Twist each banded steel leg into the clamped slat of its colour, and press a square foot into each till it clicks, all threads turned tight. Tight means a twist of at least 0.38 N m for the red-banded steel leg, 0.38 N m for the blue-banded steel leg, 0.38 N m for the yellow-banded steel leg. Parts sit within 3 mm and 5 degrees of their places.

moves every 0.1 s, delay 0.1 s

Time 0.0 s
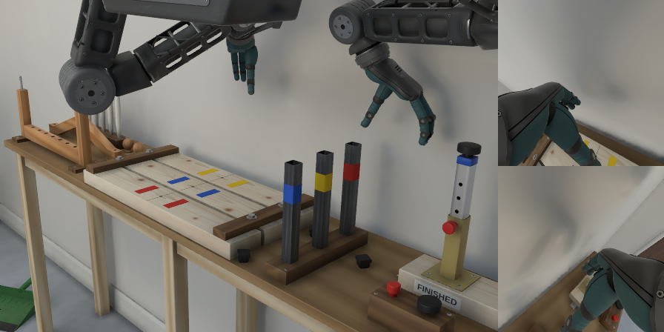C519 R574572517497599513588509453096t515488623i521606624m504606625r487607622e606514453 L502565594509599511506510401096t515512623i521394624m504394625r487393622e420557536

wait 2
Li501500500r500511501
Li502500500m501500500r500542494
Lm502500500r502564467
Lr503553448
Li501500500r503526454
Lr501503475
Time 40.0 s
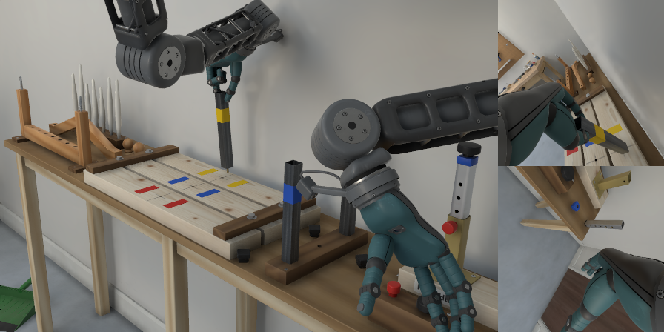C519 R547592387490564424589540523096t515488623i521606624m504606625r487607622e614528435 L485576605492600497577504437009t513469624i519436626m507455562r490457556e457540517

hold
L503505503
hold
L502505502493494510500
L502505502
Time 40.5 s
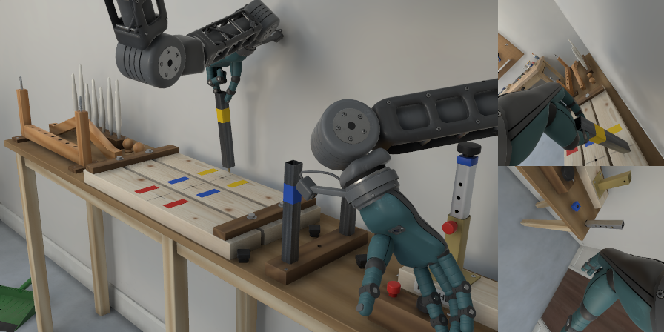C519 R547592387490564424589540523096t515488623i521606624m504606625r487607622e614528434 L485576605493600497577503437009t513469624i519436626m507455562r490457556e456540516

hold
hold
L500503500494497508500t505473490i502528488
L498501498496501506500t505475490i501527488
L496499496498507504500t505475491i502526489
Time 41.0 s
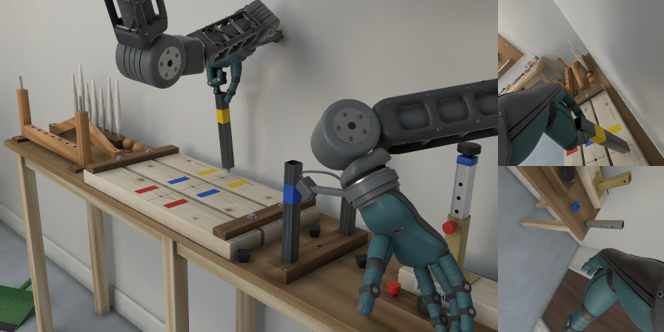C519 R547592387490564424589540523096t515488623i521606624m504606625r487607622e614528434 L485577605492600495576503435009t513470624i516436625m507455562r490457556e456540516

L495497496500512501500t504476491i503525490
L497498497499515502500i495523490e475504494
L501499499499518503500t509478492e469499504
L502499501499519504500e467496508
L503500501499518503500
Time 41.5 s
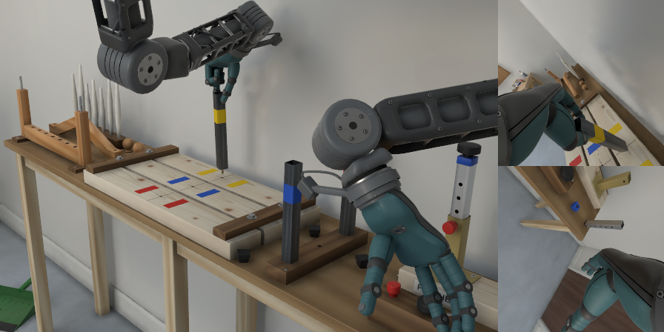C519 R547592387490564424589540523096t515488623i521606624m504606625r487607622e614528434 L484576604487599498556506417009t512470624i518437625m507455562r490457556e443541516

L504500501498518503500t507477492i501523491
L503500500499519502500
L501500500500519501500
L500501500499519501500t502476491i504522491
L501500500499519501500e473496498
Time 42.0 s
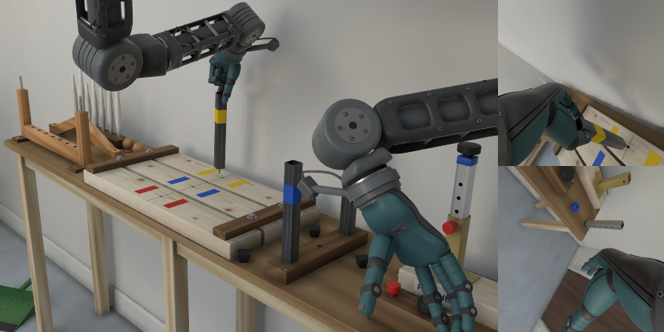C519 R547592387490564424589540523096t515488623i521606624m504606625r487607622e614528434 L485576604482598502524506403010t516471624i515437625m507455562r490457556e433540516

L500500500500519500500t500476491
L499501499500519500500
L499501499499519499500
L499500499499519499500
L498500500500519499500t502477492i502523491
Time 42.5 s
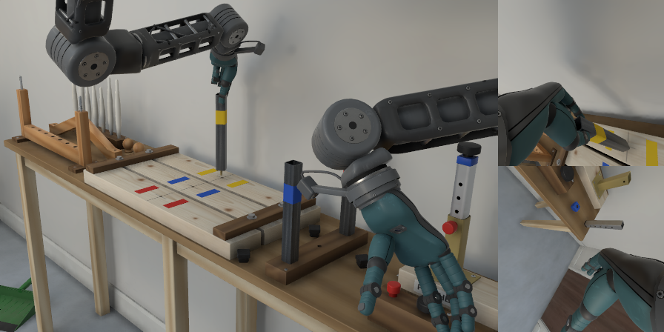C519 R547592387490564424589540523096t515488623i521606624m504606625r487607622e614528434 L485577604483598507488506401010t513470624i517436625m507455562r490457556e421537516

L499500499500519499500
L499501499500519499500e474487503
L499501499500518500500
L499500500499517500500
L500499500499513499500
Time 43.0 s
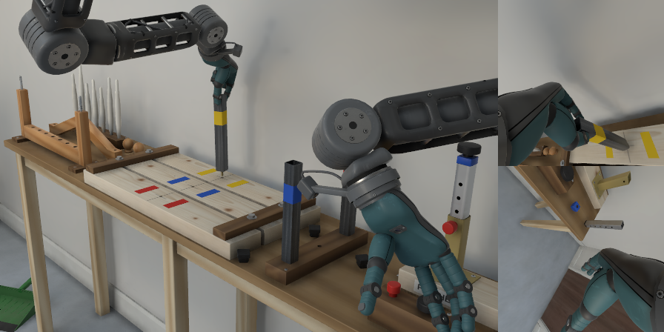C519 R547592387490564424589540523096t515488623i521606624m504606625r487607622e614528434 L485577604487598513455506411010t512470624i515436625m507455562r490457556e409530518

L499499500500509499500
hold
L500500500500502499500
Lt501477492i504524491
hold
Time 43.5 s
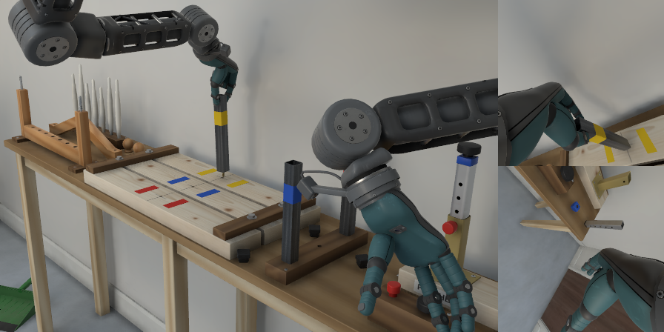C519 R547592387490564424589540523096t515488623i521606624m504606625r487607622e614528434 L485577604490599514444506417010t512470624i515436625m507455562r490457556e407529518

L500499500501500499500
L500499500501501500500
L500500501500503501500
L501500502500504501500
L502500502501505501500
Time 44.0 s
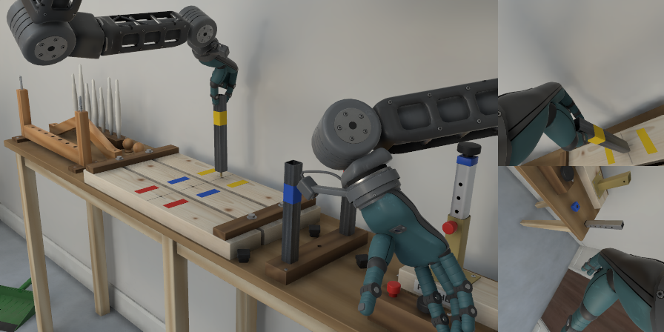C519 R547592387490564424589540523096t515488623i521606624m504606625r487607622e614528434 L485577604490598515442506419009t509470623i515436625m507455562r490457556e406528519

L502501501501505502500
L501501501501505502500
L501500501500504501500
L501499501500503501500
hold
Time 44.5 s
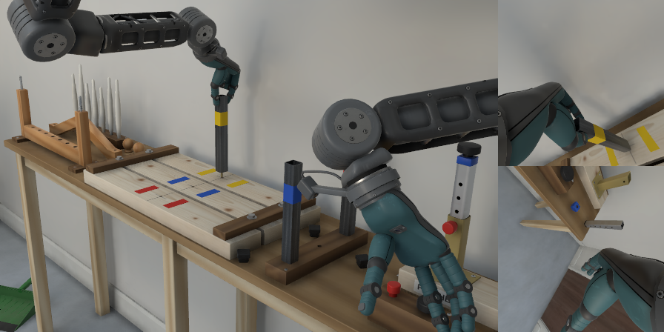C519 R547592387490564424589540523096t515488623i521606624m504606625r487607622e614528434 L485578605489598517435506424009t509470623i515436625m507455562r490457556e406527521

hold
hold
hold
L500500500500499500500
L500500500500498499500
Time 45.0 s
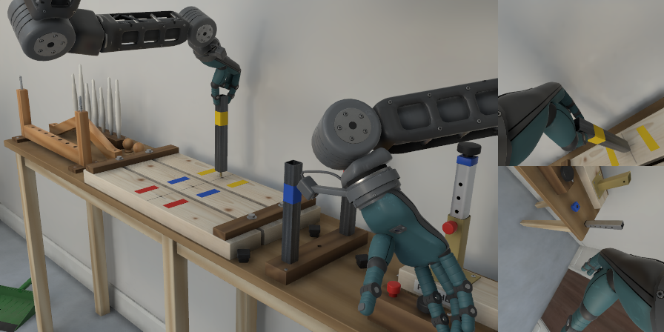C519 R547592387490564424589540523096t515488623i521606624m504606625r487607622e614528434 L486578605489598517435505425009t509470623i515436625m507455562r490457556e406527521

L501500500500498499500
L501499500500498500500
L501499500500498500500
L501500500500498499500
L500500500500498499500
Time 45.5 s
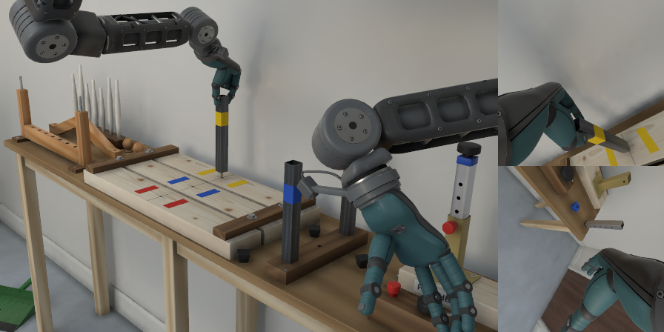C519 R547592387490564424589540523096t515488623i521606624m504606625r487607622e614528434 L486578605489598516438506422009t509470623i515436625m507455562r490457556e407528520

L500499500500498500500
hold
hold
L500500501
hold
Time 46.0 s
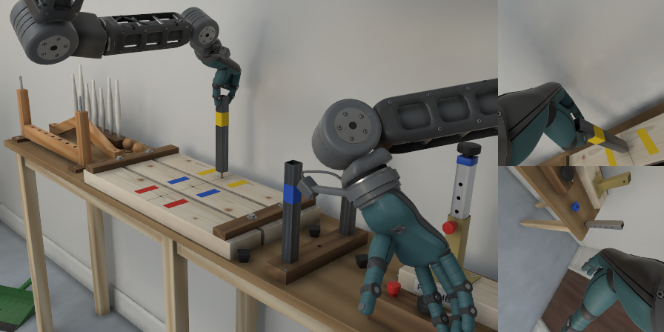C519 R547592387490564424589540523096t515488623i521606624m504606625r487607622e614528434 L486578605489598516439506421009t509470623i515436625m507455562r490457556e407528520

hold
hold
L500499500500499500500
L500499500500498500500
L500499501500498500500
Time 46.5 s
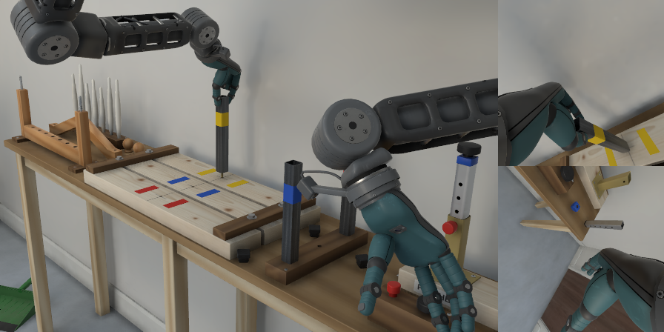C519 R547592387490564424589540523096t515488623i521606624m504606625r487607622e614528434 L486578605489598516440506420009t509470623i515436625m507455562r490457556e408529520

L500500501500498500500
hold
L500501500500499500500
L500502501
L500503501
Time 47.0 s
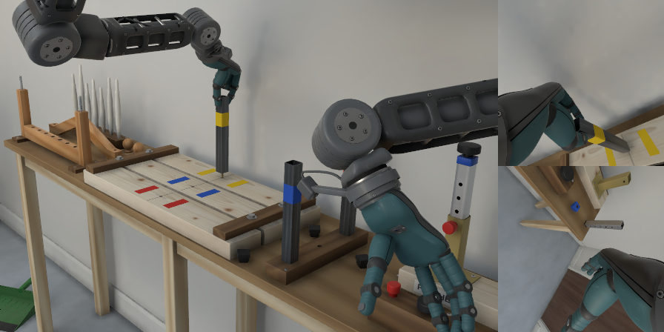C519 R547592387490564424589540523096t515488623i521606624m504606625r487607622e614528434 L486579605489598515442506418009t509470623i515436625m507455562r490457556e408529519

L500503500
L500504500
L500499501i504520492
L499499501
Lt504474491
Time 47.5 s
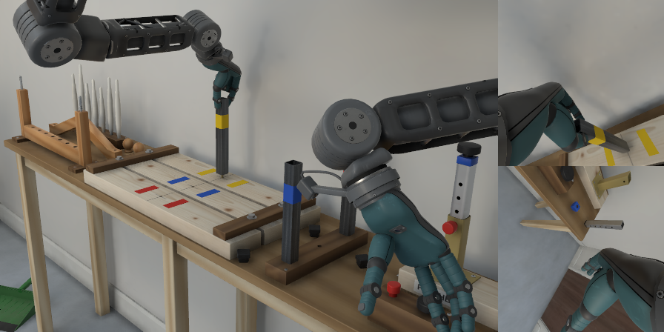C519 R547592387490564424589540523096t515488623i521606624m504606625r487607622e614528434 L486580605488598515443506418010t510472624i516438625m507455562r490457556e409529519

hold
hold
hold
L500500500500517500500t504470489i502524490
L499500499500533500500t505464485i503529486
L498500499500538500500t505463484i504530485
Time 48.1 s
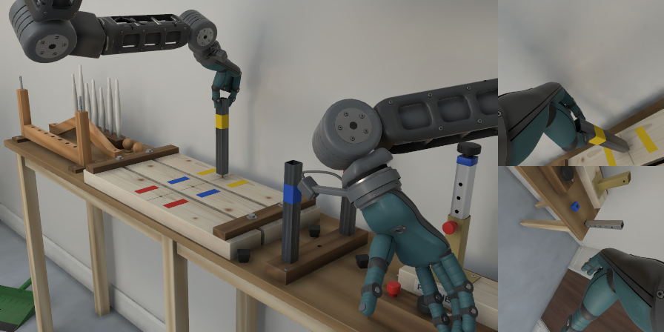C519 R547592387490564424589540523096t515488623i521606624m504606625r487607622e614528434 L486579605492598518426506434010t514471624i518438625m507455562r490457556e403524522

L499501498500537499500t501464484i503532484
L499501498500537499500i505533483
L498501499499537499500t497466485i507534483
L498501499499537499500
L499501499499537499500t495467485i506535482
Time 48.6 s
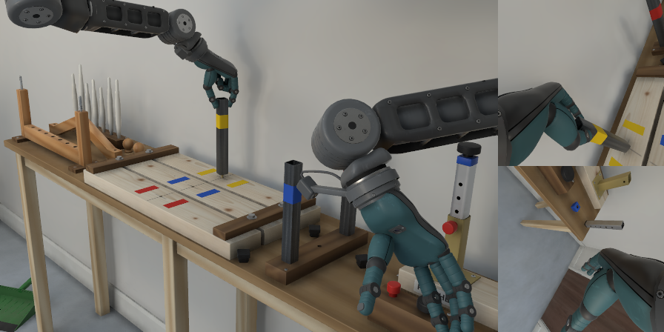C519 R547592387490564424589540523096t515488623i521606624m504606625r487607622e614528434 L485579604504598519400506493009t518470624i515436626m507455562r490457556e400513533

L499501498499543499500
L498501499500550500500
L498500499500553499500t494467485
L498500499499551500500
L498500499499539500500
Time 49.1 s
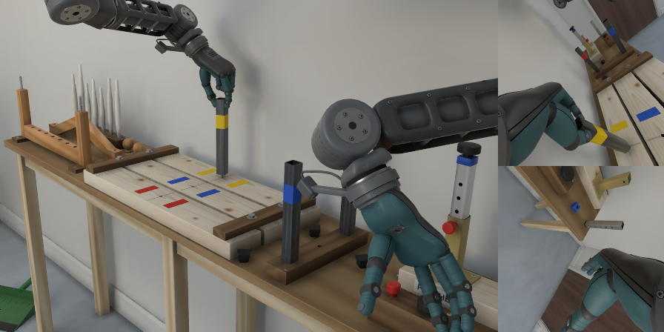C519 R547592387490564424589540523096t515488623i521606624m504606625r487607622e614528434 L484580604518598509430506571009t517470624i516436626m507455562r490457556e418512546

L499499498499520501500t494467485
hold
Lt493466485
hold
L500500499500500500500
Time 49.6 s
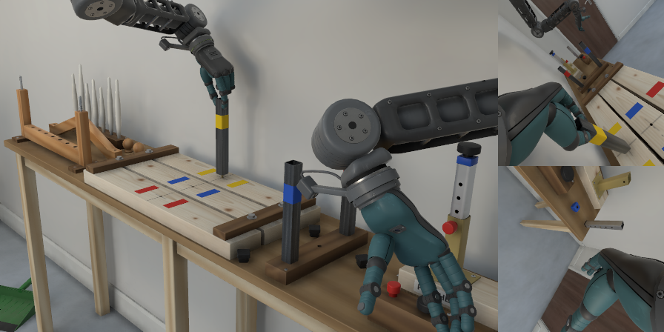C519 R547592387490564424589540523096t515488623i521606624m504606625r487607622e614528434 L484580604519598506442506581010t513470624i516437625m507455562r490457556e423511549

hold
hold
hold
L500499500500500500500
hold
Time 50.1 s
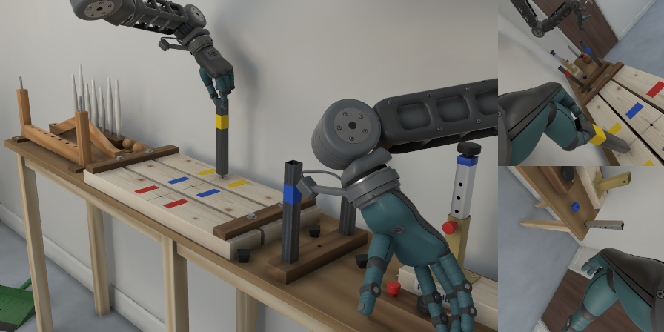C519 R547592387490564424589540523096t515488623i521606624m504606625r487607622e614528434 L484580604519598506441507581009t512470624i517437625m507455562r490457556e423511549

hold
hold
L500499500500500500500
hold
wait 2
L500500500t497473489i503529487
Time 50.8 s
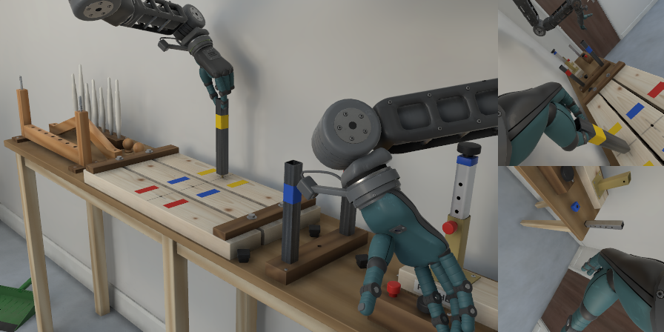C519 R547592387490564424589540523096t515488623i521606624m504606625r487607622e614528434 L484580604519598506440507580009t511470624i517437625m507455562r490457556e422511549

Lt498489497i501511497
Lt500501500i499499500
Lt500503500i499497500
Lt500504500i500495500
Lt502514500i500485500m500501505r500502504
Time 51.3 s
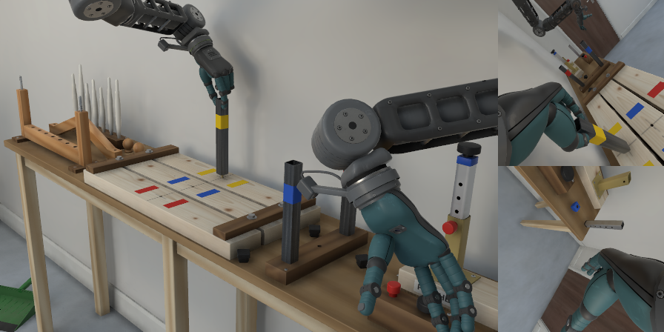C519 R547592387490564424589540523096t515488623i521606624m504606625r487607622e614528434 L484580604520598506441507580014t511473624i517433626m507455562r490457556e422511549

L500500500t503514500i499487499m500501506r500503506
Lt503509500i498492499m500500506r500503507
Lm500500506r500501506
Li499500500m500500505r500500505
L500499500t501503501i500497501m499501505
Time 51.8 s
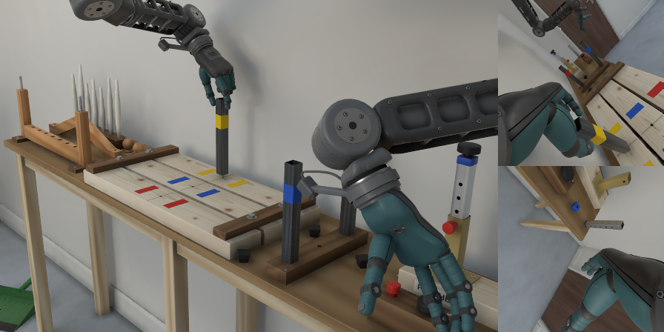C519 R547592387490564424589540523096t515488623i521606624m504606625r487607622e614528434 L484580604519598506441507580032t514485624i515422625m507456571r490460564e423511549

L501490499500502501500
L501480498500503501500t500504500i500496500
L501477499t500503500i500497500
L500479500
L500487500
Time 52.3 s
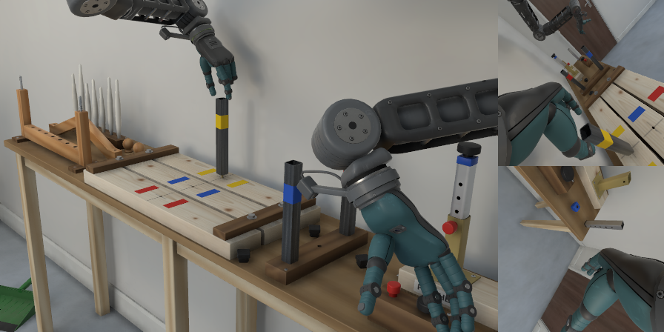C519 R547592387490564424589540523096t515488623i521606624m504606625r487607622e614528434 L484571604519598506443506582039t515490624i515416626m506457574r490460566e420509550

hold
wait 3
Lt500501500i500499500
Lt500505501i501494501m500499510
Lt500512500i504486500m499491530
Lt500517499i506483499m499464547
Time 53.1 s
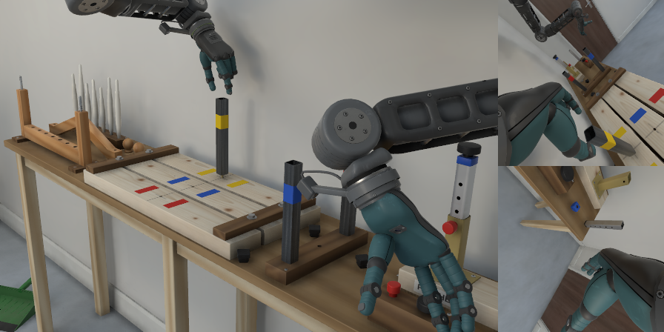C519 R547592387490564424589540523096t515488623i521606624m504606625r487607622e614528434 L484570604519598506443506582044t515494625i516412626m506457580r490460566e419509550

Lt500516498i506486498m500442540
Lt500511498i505491498m501452521
Lm502471503
Lm501487500
hold
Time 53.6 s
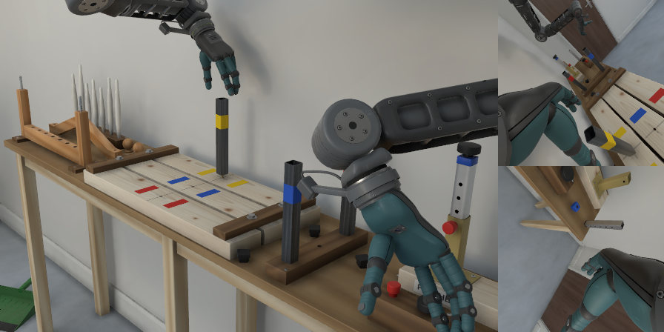C519 R547592387490564424589540523096t515488623i521606624m504606625r487607622e614528434 L484570604519598506443506582096t515512623i523395624m506399625r490460566e419509550

Lm500496500
hold
hold
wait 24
L502502500499483501500t500487501i500512501m500509500
L503505500499465502500t500483501i500516501m500512500
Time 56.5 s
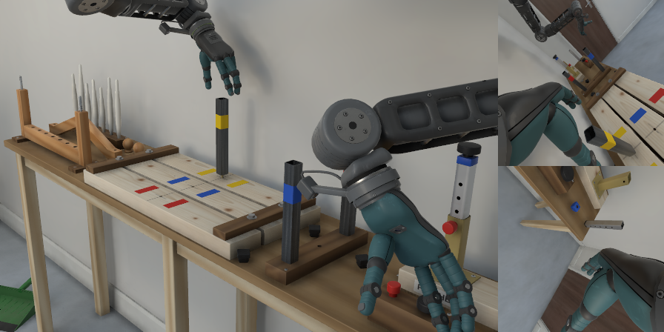C519 R547592387490564424589540523096t515488623i521606624m504606625r487607622e614528434 L485570604518598507436506576096t515510623i523397625m506395625r490460566e418509548

L502507500499454502500t500485501i500515501m500512500e463506475
L503507501499449502500t500487500i500513500m500512500e463503474
L502506502498450501500t500486500i500513500m500512500e468501476
L502506502498453501500t500488500i500512500m500512500e476501480
L502506502498456500500t500495500i500505500m500512500e486510478
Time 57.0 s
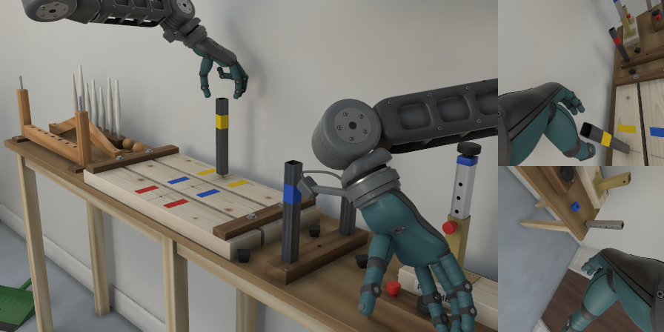C519 R547592387490564424589540523096t515488623i521606624m504606625r487607622e614528434 L485574605503599513400504499052t515486624i523421625m506416625r490460566e401511536

L502505502498457499500t500497500i500503500m500505500e498525471
L501506501498456500500t500498500m500505500e507533469
L499506502498455500500t501491499i500506499m500503499r500500499e513531472
L498506502498454500500t500499500i500501500m500502500r500499500e519529475
L498506501498452499500t501489499i500506500m500506499r500500499e528531476
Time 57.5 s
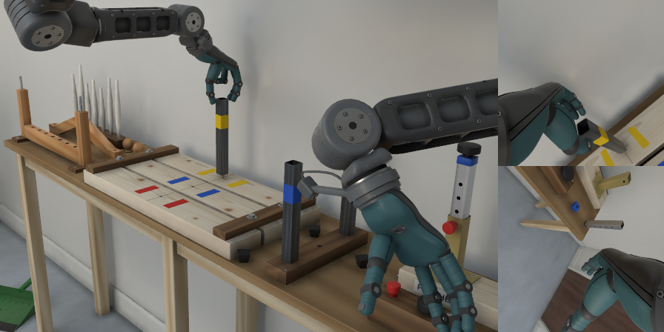C519 R547592387490564424589540523096t515488623i521606624m504606625r487607622e614528434 L485577606496600507432503426039t515479624i523426625m506424625r490460565e405526522

L499507500499448499500t500503501i500498501m500500501r500500501e538533477
L499507499499446499500i500498500
L498507499499445498500
L498507498499445498500t500503500m500499500
L500507496499445498500t500499500i500502500m500502500e554511500
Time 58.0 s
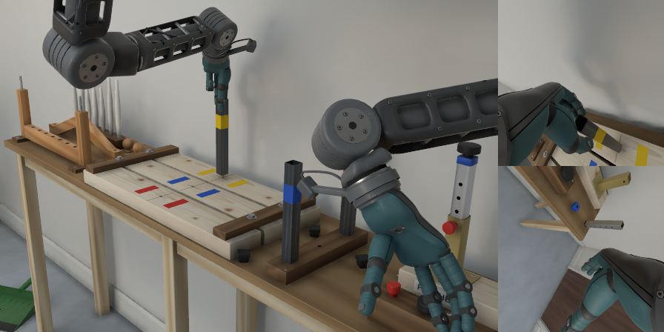C519 R547592387490564424589540523096t515488623i521606624m504606625r487607622e614528434 L483581605498600500524501403042t515481625i523424625m506424626r490460566e430540512

L501506496500449499500i500502500e540501514
L501506497501455500500t500498500i500501500e526494523
L500503498501469500500t500487500i500511500m500512500e517494518
L501501499500486500500i500512500m500513500
Lt500487500i500512500m500513500
